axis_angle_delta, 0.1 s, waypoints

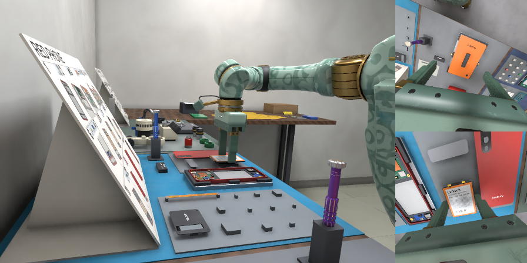R 426 -374 28, -1 0 -100, -15 -99 0, 62. L 535 224 234, 0 0 -100, 0 100 0, 110. Base. Camera 807 268 221, -40 -90 -18, -91 40 5

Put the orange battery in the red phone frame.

right position: 0.2 0.5 0.9; rotation: -0.53 -0.85 -0.08 0.3; gripper: 5.9
left position: 0.0 0.0 0.0; rotation: -0.21 -0.98 -0.03 0.1
base: 0.0 0.1 0.0
